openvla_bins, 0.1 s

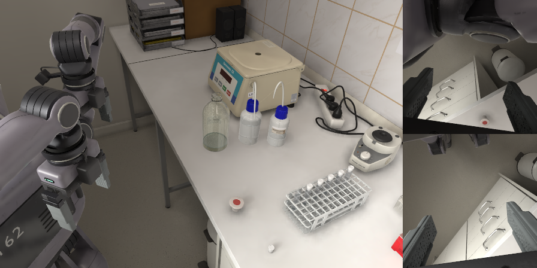R -216 126 577, 0 77 64, 37 -59 72, 94. L -261 -13 747, 0 77 63, 37 -59 72, 94. Camera 778, 0 -77 -64

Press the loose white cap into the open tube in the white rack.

128 128 128 128 128 128 255 140 134 129 126 133 125 146
